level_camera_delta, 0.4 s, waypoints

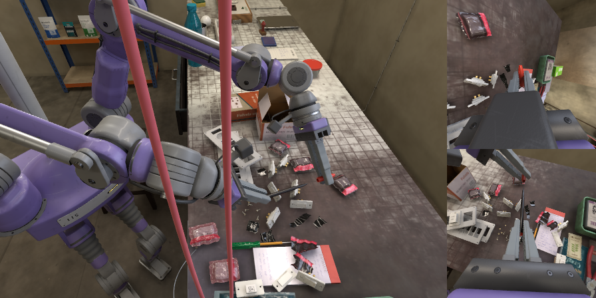R 82 480 334, 66 70 28, 34 5 -94, 6. L 234 494 391, 32 71 -63, 26 -70 -67, 10. Camera 615, 0 71 70, 100 0 0

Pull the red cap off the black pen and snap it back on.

R500500500500500500494 L469499489500500500490
